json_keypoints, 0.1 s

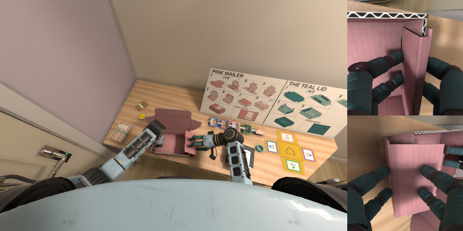R 332 -118 79, 8 67 -74, 8 73 68, 40, tips 18 -28 131, 19 28 131, -19 27 131, -19 -27 131. L 359 114 22, 2 18 -98, 9 98 18, 3, tips 19 12 129, 19 -8 128, -19 -8 128, -19 12 129. Base. Head 0 60. Camera 116 -2 775, 50 0 -87, 0 -100 0
{"right": {"points": [322.5, -198.5, 167.1, 329.2, -139.6, 58.6, 334.0, -96.0, 98.9], "thumb": [18.4, -27.6, 131.0], "index": [18.6, 28.2, 131.4], "middle": [-18.6, 27.3, 130.9], "ring": [-18.6, -27.4, 131.1]}, "left": {"points": [357.0, 92.7, 140.3, 360.4, 125.4, 24.3, 358.3, 102.4, 20.1], "thumb": [18.8, 12.1, 129.0], "index": [18.6, -7.6, 127.5], "middle": [-18.6, -8.0, 127.6], "ring": [-18.6, 11.8, 128.6]}, "base": [0.0, 0.0, 0.000], "head": [0.000, 1.046]}

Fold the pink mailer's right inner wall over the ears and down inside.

{"right": {"points": [326.0, -165.3, 178.8, 331.2, -120.9, 63.7, 336.4, -73.6, 96.8], "thumb": [19.2, -27.1, 130.8], "index": [18.6, 28.1, 131.0], "middle": [-18.6, 27.6, 130.8], "ring": [-18.6, -27.3, 131.1]}, "left": {"points": [355.4, 95.5, 130.5, 357.7, 126.8, 14.2, 355.9, 107.2, 10.6], "thumb": [18.8, 3.1, 125.3], "index": [18.6, 6.0, 121.7], "middle": [-18.6, 6.0, 121.7], "ring": [-18.6, -3.7, 121.5]}}
